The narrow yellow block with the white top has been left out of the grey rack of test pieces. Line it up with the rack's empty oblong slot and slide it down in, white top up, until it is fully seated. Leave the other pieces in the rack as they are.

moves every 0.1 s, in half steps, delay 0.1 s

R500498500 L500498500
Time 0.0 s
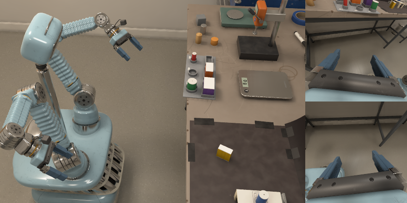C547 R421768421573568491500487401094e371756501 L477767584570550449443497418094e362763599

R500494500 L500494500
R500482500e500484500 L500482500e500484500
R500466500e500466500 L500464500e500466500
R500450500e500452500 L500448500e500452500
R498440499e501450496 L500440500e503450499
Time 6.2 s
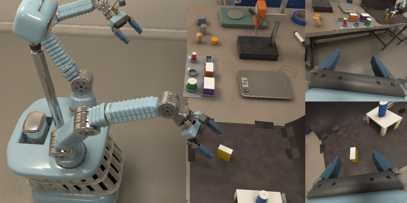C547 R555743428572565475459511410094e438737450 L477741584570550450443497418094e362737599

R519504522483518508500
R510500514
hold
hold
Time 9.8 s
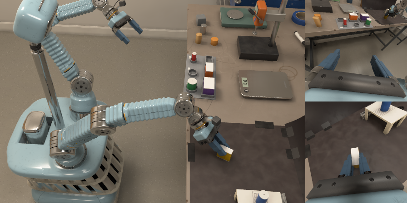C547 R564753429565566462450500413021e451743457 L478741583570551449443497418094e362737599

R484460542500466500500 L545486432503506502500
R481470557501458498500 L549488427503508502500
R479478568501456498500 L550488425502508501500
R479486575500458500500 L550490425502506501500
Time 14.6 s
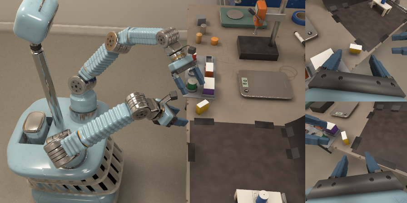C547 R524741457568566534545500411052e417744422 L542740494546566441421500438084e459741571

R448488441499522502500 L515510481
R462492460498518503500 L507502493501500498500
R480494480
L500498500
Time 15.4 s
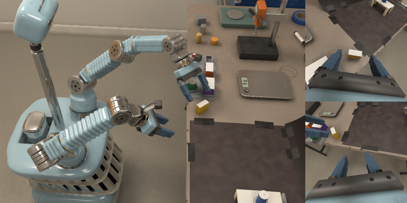C547 R513739444571567523531500405052e406743419 L546743489546567441421501439084e463746562

L515540484
L518538481
L515532481498502499500
L511522483
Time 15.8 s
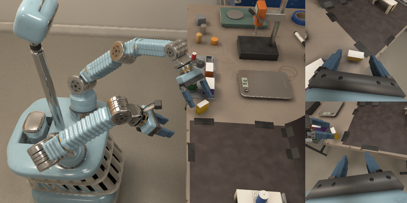C547 R513739444571567523531500405052e406743419 L548750486545567441421500439084e465747562

L507512490
L503504495500500500500
hold
hold
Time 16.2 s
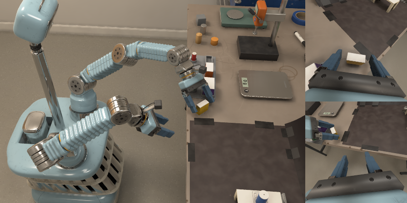C547 R513739444571567523531500405052e406743419 L551754483545567440420500440084e466749561

hold
L497496501500500500460
L497496501500500500460
L499498502500500500460
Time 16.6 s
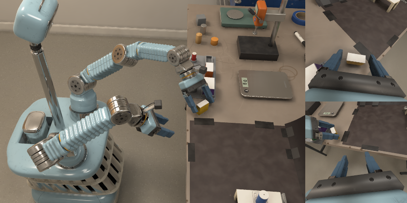C547 R513739444571567523531500405052e406743419 L551754483545567441420500440073e466749561

L498498503500500500460
L498496503500500500460
L498496503500500500490
L499494502498500499490
L498474503495500497490
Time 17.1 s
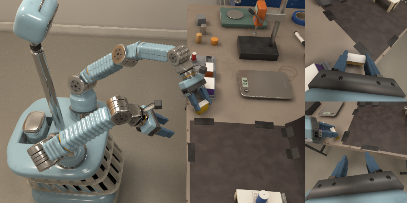C547 R513739444571567523531500405052e406743419 L551754483545567441420500440049e466749560

L497450508490498493500
L498422518488490490500
L503408531484480487500
L514418559489472491500e469470511
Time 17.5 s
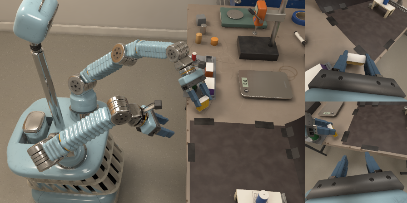C547 R513739444571567523531500405052e406743419 L551746484548562438422499438049e465748561

L524442588496466495500e463466512
L529464608499464497500e453460517
L527480619500464500500e448458521
L526490623500464500500e449462519
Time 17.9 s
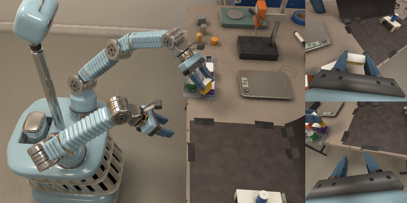C547 R513739444571567523531500405052e406743419 L555734498563557447436500423049e458741564

L527494626500464500500e455468513
L526496627500462500500e461476505
L523498628500464500500e469482499
L524500626502464501500e478490493
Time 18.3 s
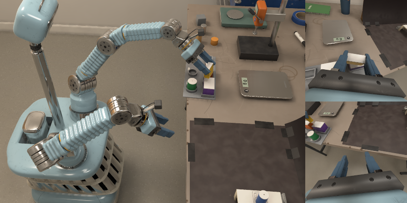C547 R513739444571567523531500405052e406743419 L560733521573557463455499411049e448734567

L523500625503464499500e487494487
L522502623503464499500e496500485
L520504619500468500500e502504489
L518516603502478504500
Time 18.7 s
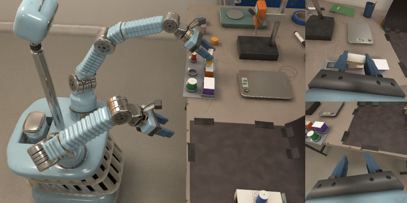C547 R513739444571567523531500405052e406744419 L564734545580557481477499403049e445732565

L512528583502490508500
L507540555502498511500
L501542532502500516500
L498536513503500514500
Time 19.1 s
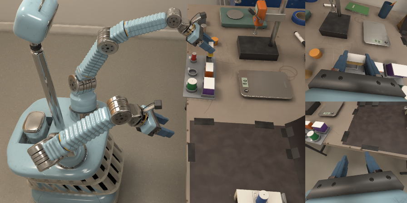C547 R513739444571567523531500405052e406744419 L567739561579561489487499401049e447733568

L497524505502500511500
L496514502
L497506501
hold
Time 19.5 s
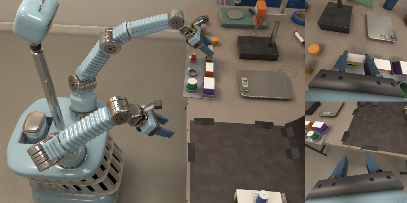C547 R513739444571567523531500405052e406744419 L567745563574567490487500401049e449734568

L499498502
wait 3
L498500499
L499504497
L499508497500498500500
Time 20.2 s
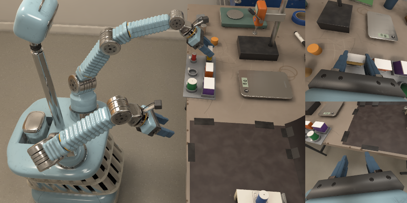C547 R513739444571567523531500405052e406744419 L567746563574567490487500401049e449734568

L500510500
L499514502
L498518503
L496518502
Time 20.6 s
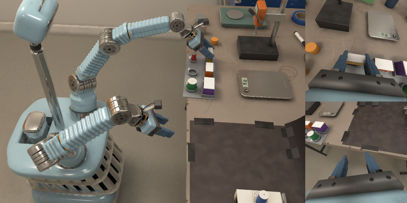C547 R513739444571567523531500405052e406744419 L568748562574567490487500401049e448734567

L497516501
L499512502
L499508502
hold
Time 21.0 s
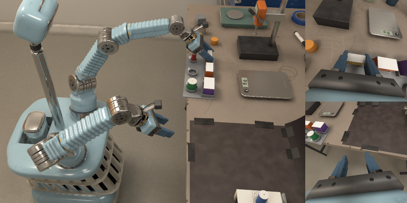C547 R513739444571567523531500405052e406744419 L568752562574567491487500401049e447733567

L497498501
hold
hold
L499498502500500500519
hold
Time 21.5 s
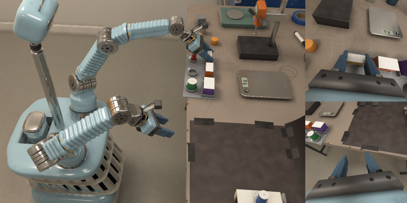C547 R513739444571567523531500405052e406744419 L568752562574567490487500401049e447733567

hold
hold
L493488503
L485470504
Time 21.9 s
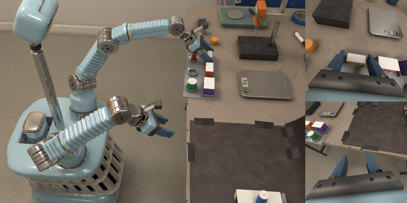C547 R513739444571567523531500405052e406744419 L568753562574567491487500401068e447733567

L472446506
L462430506
L454424508
L448424509
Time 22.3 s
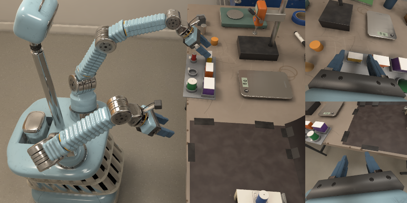C547 R513739444571567523531500405052e406744419 L562743563574567490487500401068e444732568

L447430508
L451440508
L458450508
L464460507
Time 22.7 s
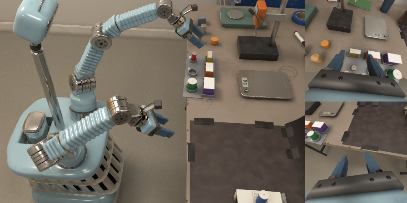C547 R513739444571567523531500405052e406744419 L553730564574567490487500401068e440729570

L475472505
L486484503
hold
hold
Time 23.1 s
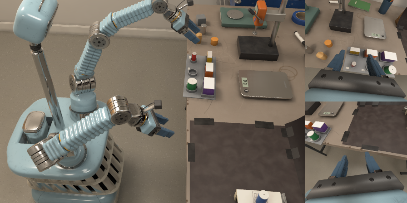C547 R513739444571567523531500405052e406744419 L549726565574567490487500401068e438728571

hold
hold
hold
hold
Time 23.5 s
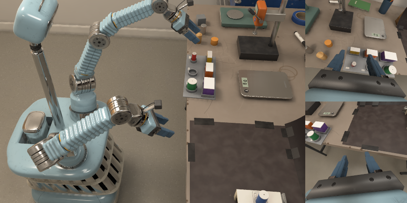C547 R513739444571567523531500405052e406744419 L549726565574567491487500401068e438728571

hold
hold
hold
hold
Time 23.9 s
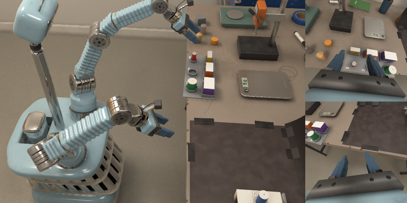C547 R513739444571567523531500405052e406744419 L549726565574567491487500401068e438729571

done
